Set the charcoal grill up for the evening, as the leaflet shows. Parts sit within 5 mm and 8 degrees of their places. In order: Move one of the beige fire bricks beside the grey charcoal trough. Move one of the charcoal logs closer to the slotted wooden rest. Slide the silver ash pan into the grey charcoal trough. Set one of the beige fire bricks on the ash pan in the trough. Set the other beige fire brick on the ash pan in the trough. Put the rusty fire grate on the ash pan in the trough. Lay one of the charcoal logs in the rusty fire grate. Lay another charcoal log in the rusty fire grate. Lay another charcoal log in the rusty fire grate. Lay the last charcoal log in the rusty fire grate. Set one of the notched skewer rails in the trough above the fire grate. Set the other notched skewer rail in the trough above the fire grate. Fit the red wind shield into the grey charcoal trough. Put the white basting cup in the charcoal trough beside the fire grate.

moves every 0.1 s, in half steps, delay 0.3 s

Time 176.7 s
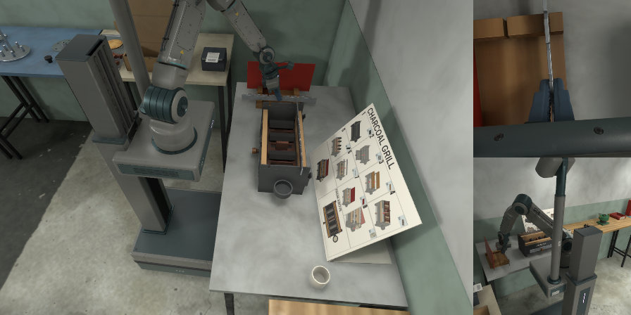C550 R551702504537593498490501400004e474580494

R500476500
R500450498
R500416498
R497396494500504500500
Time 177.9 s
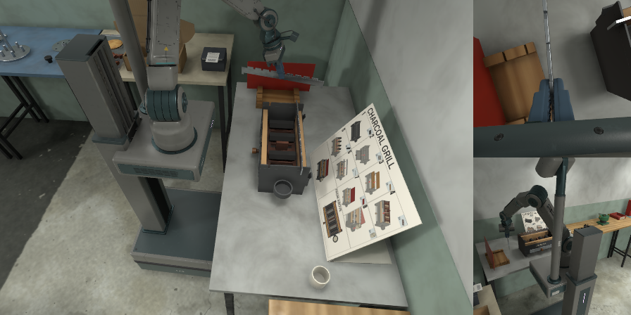C550 R548664491535593489464502407004e454566481

R476482399500556500500
R476482399500558500500
R475482403500558500500
R475484403498556500500
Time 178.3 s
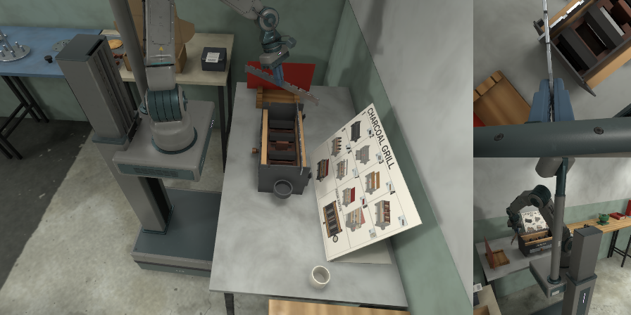C550 R543660470527593476431501427004e449565480

R475482403498556500500
R475484403498556500500
R475488403500556500500
R476500407500554500500
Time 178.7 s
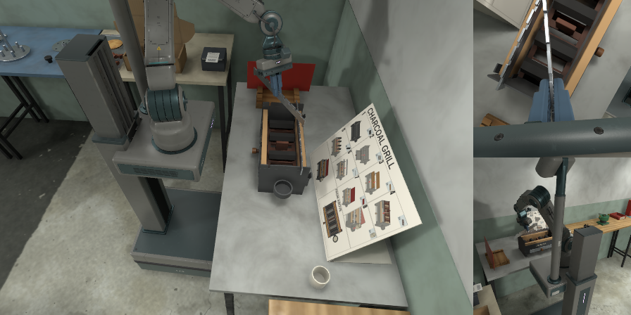C550 R537657450515593467408501460004e449565481

R480530422500544500500
R484560444498532500500
R491562471498518500500
R496546489
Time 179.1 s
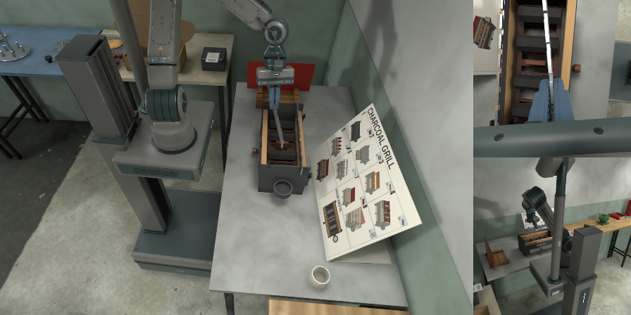C550 R532656431501593465400501498004e455567484

R500522498
hold
hold
hold
